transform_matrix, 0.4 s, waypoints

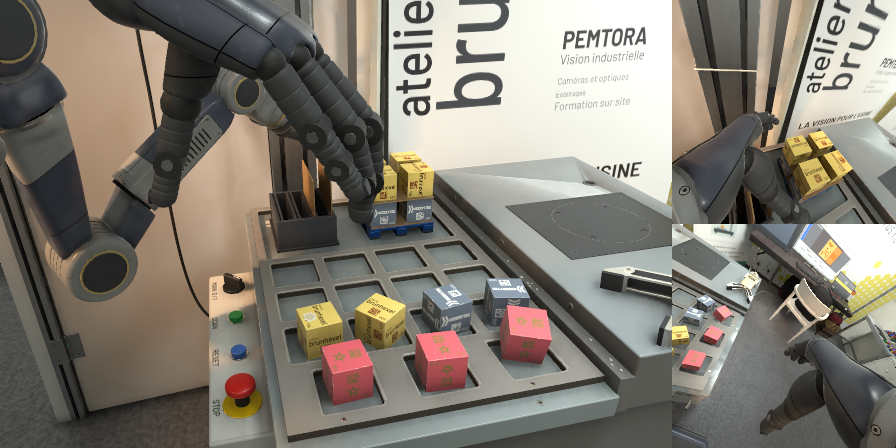R 398 -24 1040, 0 0 -100, 100 0 0, 96, tips 15 -12 123, 21 106 124, 4 106 125, -13 107 122, -28 104 102. L 422 564 883, 73 12 -67, 16 -99 0, 96, tips 15 26 115, 21 -120 115, 4 -120 116, -13 -121 113, -28 -116 93. Base. Camera 458 -308 1157, -5 89 -44, 100 4 -2
right matrix: 0.000 1.000 -0.002 0.398 1.000 0.000 -0.003 -0.024 -0.003 -0.002 -1.000 1.040; gripper: 0.096; thumb: 0.015 -0.012 0.123; index: 0.021 0.106 0.124; middle: 0.004 0.106 0.125; ring: -0.013 0.107 0.122; little: -0.028 0.104 0.102
left matrix: 0.661 0.158 0.733 0.422 0.104 -0.987 0.119 0.564 0.743 -0.003 -0.669 0.883; gripper: 0.096; thumb: 0.015 0.026 0.115; index: 0.021 -0.120 0.115; middle: 0.004 -0.120 0.116; ring: -0.013 -0.121 0.113; little: -0.028 -0.116 0.093
base: 0.000 0.000 0.000

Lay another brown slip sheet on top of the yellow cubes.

right matrix: 0.000 1.000 -0.001 0.398 1.000 0.000 -0.002 -0.024 -0.002 -0.001 -1.000 1.040
left matrix: 0.308 0.255 0.916 0.359 0.083 -0.967 0.242 0.554 0.948 0.001 -0.319 0.860; little: -0.028 -0.117 0.093
